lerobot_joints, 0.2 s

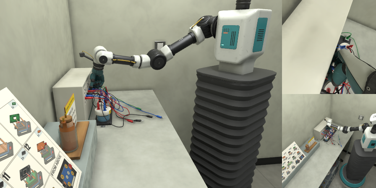R joints 49 24 49 5 -90 116, 589 -505 147, 51 25 -82, -47 -72 -51, 0, tips 14 37 106, 18 56 109, 7 45 62, -10 44 56, -22 42 51. Torso joints 452. Base. Camera 1017 562 512, -56 -76 -33, -80 59 0
{"j1.pos": 49.4, "j2.pos": 24.3, "j3.pos": 48.9, "j4.pos": 4.9, "j5.pos": -89.7, "j6.pos": 115.6, "grip.pos": 0, "thumb_x.pos": 14.2, "thumb_y.pos": 37.3, "thumb_z.pos": 105.9, "index_x.pos": 18.4, "index_y.pos": 56.4, "index_z.pos": 108.9, "middle_x.pos": 6.7, "middle_y.pos": 44.8, "middle_z.pos": 62.2, "ring_x.pos": -10.0, "ring_y.pos": 43.5, "ring_z.pos": 55.8, "little_x.pos": -21.9, "little_y.pos": 42.1, "little_z.pos": 50.6, "t1.pos": 452.2, "forward.pos": 0.0, "left.pos": 0.0, "turn_left.pos": 0.0}

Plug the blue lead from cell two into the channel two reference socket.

{"j1.pos": 49.0, "j2.pos": 24.4, "j3.pos": 49.5, "j4.pos": 5.1, "j5.pos": -89.8, "j6.pos": 115.4, "grip.pos": 0, "thumb_x.pos": 15.2, "thumb_y.pos": 41.3, "thumb_z.pos": 103.9, "index_x.pos": 19.4, "index_y.pos": 51.4, "index_z.pos": 106.9, "middle_x.pos": 6.7, "middle_y.pos": 44.8, "middle_z.pos": 62.3, "ring_x.pos": -10.1, "ring_y.pos": 43.5, "ring_z.pos": 55.7, "little_x.pos": -22.2, "little_y.pos": 42.1, "little_z.pos": 50.7, "t1.pos": 452.1, "forward.pos": 0.1, "left.pos": 0.0, "turn_left.pos": 0.0}
